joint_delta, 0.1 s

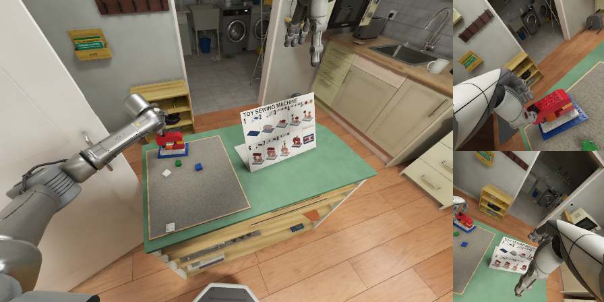R joints 89 59 -39 100 -103 100 -133, 585 -144 590, 0 0 -100, 99 16 0, 104, tips 9 -10 133, 25 112 135, 6 113 135, -11 113 131. L joints 41 44 -40 84 30 -67 51, 772 344 171, 2 0 -100, -98 -19 -2, 27, tips 15 -27 134, 25 -69 135, 6 -71 135, -11 -46 66. Torso joints 889. Base. Camera 136 4 736, 67 3 -74, 4 -100 0

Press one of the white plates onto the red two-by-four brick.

Rm500500500 L507508506514510482498501t500498500i501497500m500500500r500502505 B500500500
